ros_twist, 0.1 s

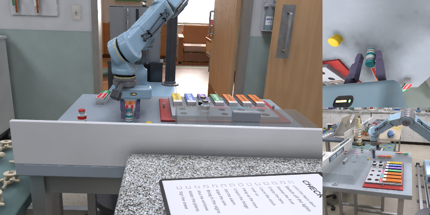R 614 35 888, 0 0 -100, 8 -100 0, 31. Base. Camera 1495 142 1189, -95 0 -30, -1 100 3

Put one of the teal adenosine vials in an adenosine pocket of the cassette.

twist: {linear: {x: 0.000, y: 0.000, z: 0.000}, angular: {x: 0.00, y: 0.00, z: 0.00}}
gripper: {position: 0.018}
cmd_vel: {linear: {x: 0.000, y: 0.000}, angular: {z: 0.00}}
